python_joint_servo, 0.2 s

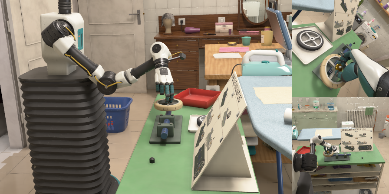R joints 42 -8 83 -45 -105 61, 558 -271 105, 0 0 -100, 27 -96 0, 20, tips 16 30 124, 24 65 125, 6 64 125, -10 40 61, -21 39 55. Torso joints 281. Base. Camera 727 -1840 588, -16 94 -29, 99 15 -4
arm.servo_j([0.733, -0.146, 1.442, -0.785, -1.838, 1.058])
arm.gripper.move(0.020)
arm.move_thumb(0.016, 0.030, 0.124)
arm.move_index(0.024, 0.065, 0.125)
arm.move_middle(0.006, 0.064, 0.125)
arm.move_ring(-0.010, 0.040, 0.061)
arm.move_little(-0.021, 0.039, 0.055)
torso.move(0.281)
base.move(0.000, 0.000, 0.000)

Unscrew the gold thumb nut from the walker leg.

arm.servo_j([0.689, -0.134, 1.538, -0.714, -1.774, 0.872])
arm.gripper.move(0.004)
arm.move_thumb(0.018, 0.061, 0.111)
arm.move_index(0.022, 0.050, 0.120)
arm.move_middle(0.005, 0.049, 0.118)
arm.move_ring(-0.010, 0.041, 0.059)
arm.move_little(-0.021, 0.040, 0.054)
